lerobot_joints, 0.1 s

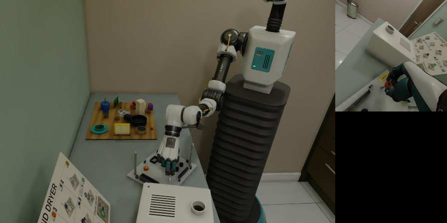R joints 38 -4 68 8 -70 -18, 639 -165 71, 0 0 -100, 95 32 0, 12, tips 16 32 124, 24 60 125, 6 58 125, -10 43 56, -22 42 51. Torso joints 433. Base. Camera 1354 149 761, -79 -39 -48, -48 88 8
{"j1.pos": 38.2, "j2.pos": -3.7, "j3.pos": 67.9, "j4.pos": 8.0, "j5.pos": -70.3, "j6.pos": -17.6, "grip.pos": 13, "thumb_x.pos": 15.6, "thumb_y.pos": 31.7, "thumb_z.pos": 124.0, "index_x.pos": 24.1, "index_y.pos": 59.7, "index_z.pos": 125.0, "middle_x.pos": 5.8, "middle_y.pos": 58.4, "middle_z.pos": 125.0, "ring_x.pos": -10.0, "ring_y.pos": 42.8, "ring_z.pos": 55.8, "little_x.pos": -21.7, "little_y.pos": 41.6, "little_z.pos": 50.7, "t1.pos": 433.4, "forward.pos": 0.0, "left.pos": 0.0, "turn_left.pos": 0.0}

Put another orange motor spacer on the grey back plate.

{"j1.pos": 37.7, "j2.pos": -3.5, "j3.pos": 66.7, "j4.pos": 8.1, "j5.pos": -68.4, "j6.pos": -17.8, "grip.pos": 0, "thumb_x.pos": 16.6, "thumb_y.pos": 42.7, "thumb_z.pos": 121.0, "index_x.pos": 22.1, "index_y.pos": 52.7, "index_z.pos": 123.0, "middle_x.pos": 6.3, "middle_y.pos": 54.6, "middle_z.pos": 123.1, "ring_x.pos": -10.1, "ring_y.pos": 43.1, "ring_z.pos": 55.6, "little_x.pos": -21.0, "little_y.pos": 40.8, "little_z.pos": 51.2, "t1.pos": 433.4, "forward.pos": 0.1, "left.pos": 0.0, "turn_left.pos": 0.0}
